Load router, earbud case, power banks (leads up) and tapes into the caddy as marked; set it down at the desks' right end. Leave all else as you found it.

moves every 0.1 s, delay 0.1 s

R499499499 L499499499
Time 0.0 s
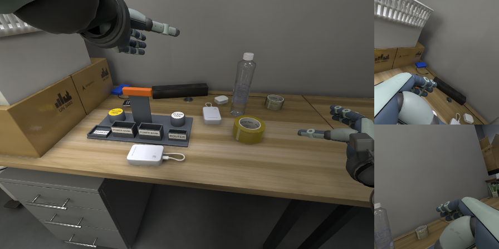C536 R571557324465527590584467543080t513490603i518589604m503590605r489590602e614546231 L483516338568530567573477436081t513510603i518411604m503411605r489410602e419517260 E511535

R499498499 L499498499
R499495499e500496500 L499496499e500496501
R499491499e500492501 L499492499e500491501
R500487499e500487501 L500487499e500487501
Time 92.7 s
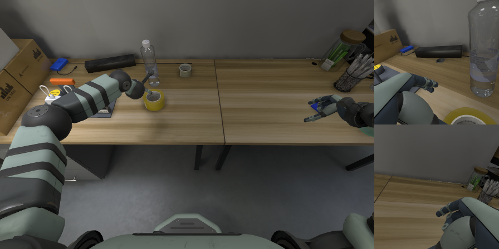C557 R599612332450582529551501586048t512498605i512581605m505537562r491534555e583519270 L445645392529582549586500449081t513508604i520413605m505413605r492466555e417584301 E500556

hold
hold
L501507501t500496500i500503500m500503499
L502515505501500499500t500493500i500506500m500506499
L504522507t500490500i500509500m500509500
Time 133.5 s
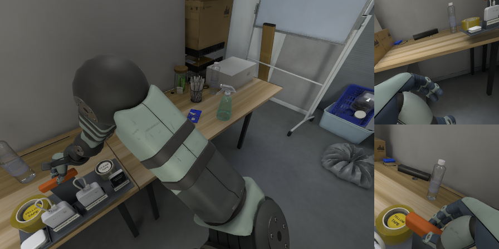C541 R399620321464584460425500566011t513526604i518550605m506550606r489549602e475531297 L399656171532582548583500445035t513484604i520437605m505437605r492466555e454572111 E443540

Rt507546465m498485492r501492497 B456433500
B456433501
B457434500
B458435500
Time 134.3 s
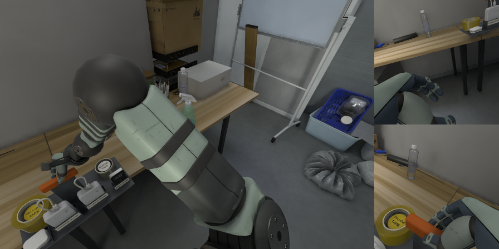C541 R399621321464584460425500566011t511526604i517550605m501549605r489549602e475531297 L399656171532582548583500445035t513484604i520437605m505437605r492466555e454572111 E443540

B462441500
B463443500
Rm501484491 B464445501
B465447500
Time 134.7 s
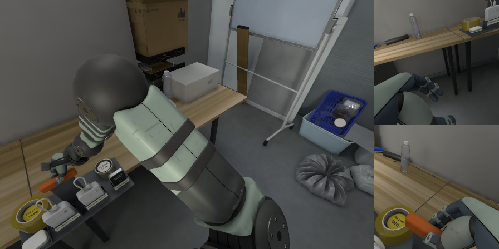C541 R399621321464584459425500566011t512526604i517550605m503550605r489549602e475531296 L399656171532582548583500445035t513484604i520437605m505437605r492466555e454572110 E443540

B467449500
Rm504483491 B469452500
B471455501
B472458500
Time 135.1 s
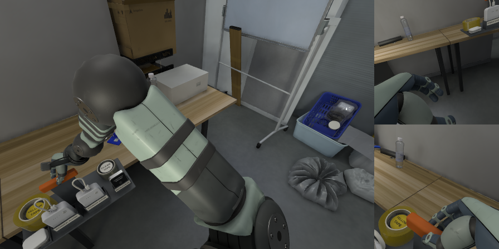C541 R399620321464584460425500566011t512525604i517550605m501549605r489547602e475531297 L399655171532582548583500445035t513484604i520437605m505437605r492466555e453572110 E443540

B474461500
B476464500
B478467501
B480470500
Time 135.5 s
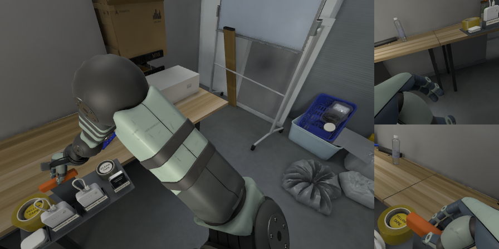C541 R399620321464584460425500566011t512525604i517550605m501549605r489547602e475531297 L399655171532582548583500445035t513484604i520437605m505437605r492466555e453572110 E443540

B483474500
B485477500
B488481500
B490484500
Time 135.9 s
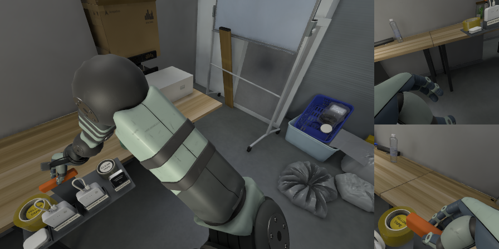C541 R399620321464584460425500566011t512525604i517550605m501549605r489547602e475531297 L399656171532582548583500445035t513484604i520437605m505437605r492466555e453572110 E443540

B492488500
B494491500
hold
hold
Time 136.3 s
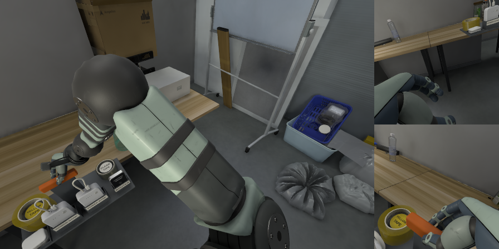C541 R399620321464584460425500566011t512525604i517550605m501549605r489547602e474531297 L398655171531582548583500445035t513484604i520437605m505437605r492466555e453572110 E443540

hold
hold
hold
hold
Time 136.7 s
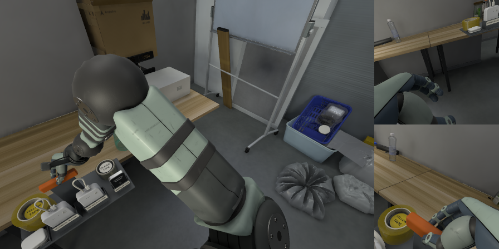C541 R399621321464584460425500566011t512525604i517550605m501549605r489547602e475531297 L399656171532582548583500445035t513484604i520437605m505437605r492466555e454572111 E443540

hold
hold
hold
hold
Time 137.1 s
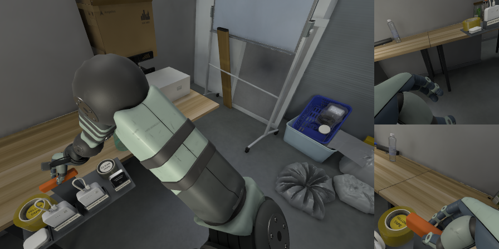C541 R399620321464584460425500566011t512525604i517550605m501549605r489547602e475531297 L399656171532582548583500445035t513484604i520437605m505437605r492466555e454572111 E443540

B500498500
B498494500
B496487500
B494479501
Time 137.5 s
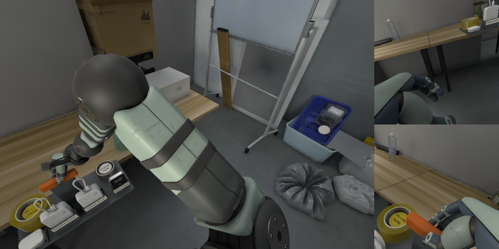C541 R399621321464584460425500566011t512525604i517550605m501549605r489547602e476531298 L399656171532582548583500445035t513484604i520437605m505437605r492466555e455572111 E443540

B492471501
B489464501
B487457500
B486452501
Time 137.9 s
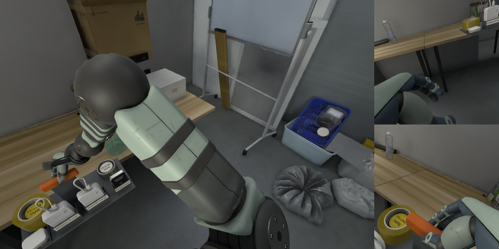C541 R400621321464584460425500567011t512525604i517550605m501549605r489547602e476531297 L399656171532582548583500445035t513484604i520437605m505437605r492466555e455572111 E443540

B485447501
B484442501
B482437501
B481434502
